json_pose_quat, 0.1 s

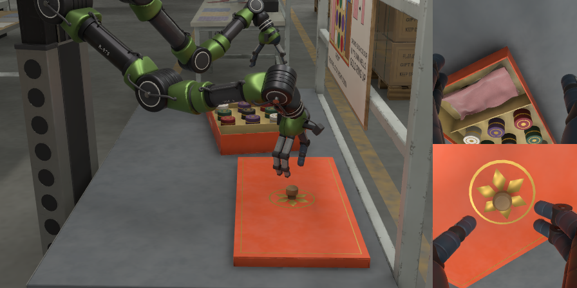R 742 -282 918, -1 -1 -100, -35 -94 1, 65, tips 0 -42 145, 12 41 146, -12 40 147. L 449 677 961, 0 0 -100, 99 -13 0, 126, tips 0 75 145, 12 -74 147, -12 -74 147. Base. Camera 1006 -1650 1480, -30 89 -34, 95 32 -2
{"right": {"position": [0.742, -0.282, 0.918], "rotation": [0.005, 0.984, -0.176, -0.004], "gripper": 0.065, "thumb": [0.000, -0.042, 0.145], "index": [0.012, 0.041, 0.146], "middle": [-0.012, 0.040, 0.147]}, "left": {"position": [0.449, 0.677, 0.961], "rotation": [0.000, 0.750, 0.661, -0.001], "gripper": 0.126, "thumb": [0.000, 0.075, 0.145], "index": [0.012, -0.074, 0.147], "middle": [-0.012, -0.074, 0.147]}, "base": [0.000, 0.000, 0.000]}

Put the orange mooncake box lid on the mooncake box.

{"right": {"position": [0.742, -0.282, 0.911], "rotation": [0.001, 0.984, -0.176, -0.003], "gripper": 0.062, "thumb": [0.000, -0.039, 0.145], "index": [0.012, 0.038, 0.146], "middle": [-0.012, 0.037, 0.147]}, "left": {"position": [0.450, 0.677, 0.961], "middle": [-0.012, -0.073, 0.147]}}
